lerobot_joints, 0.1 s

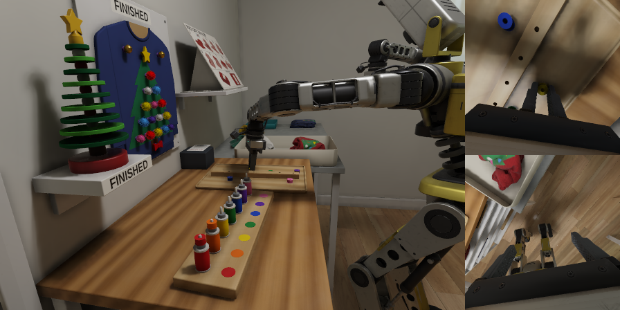R joints 116 48 -87 126 -63 97 -99, 306 -151 245, 0 0 -100, 0 -100 0, 110. L joints 87 56 -102 83 -97 75 -89, 501 367 21, 6 11 -99, 88 -48 0, 20. Torso joints 380. Base. Camera -279 989 356, 80 -54 -27, -58 -82 -5
{"right_j1.pos": 115.7, "right_j2.pos": 47.7, "right_j3.pos": -86.8, "right_j4.pos": 126.2, "right_j5.pos": -62.8, "right_j6.pos": 97.3, "right_j7.pos": -99.2, "right_grip.pos": 100, "left_j1.pos": 87.3, "left_j2.pos": 55.6, "left_j3.pos": -102.4, "left_j4.pos": 83.2, "left_j5.pos": -96.9, "left_j6.pos": 75.4, "left_j7.pos": -89.2, "left_grip.pos": 18, "t1.pos": 380.1, "forward.pos": 0.0, "left.pos": 0.0, "turn_left.pos": 0.0}

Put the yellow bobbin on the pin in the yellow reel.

{"right_j1.pos": 115.7, "right_j2.pos": 47.7, "right_j3.pos": -86.8, "right_j4.pos": 126.2, "right_j5.pos": -62.8, "right_j6.pos": 97.3, "right_j7.pos": -99.2, "right_grip.pos": 100, "left_j1.pos": 87.8, "left_j2.pos": 55.8, "left_j3.pos": -102.3, "left_j4.pos": 83.5, "left_j5.pos": -96.7, "left_j6.pos": 76.0, "left_j7.pos": -89.2, "left_grip.pos": 9, "t1.pos": 380.1, "forward.pos": -0.1, "left.pos": 0.0, "turn_left.pos": 0.0}
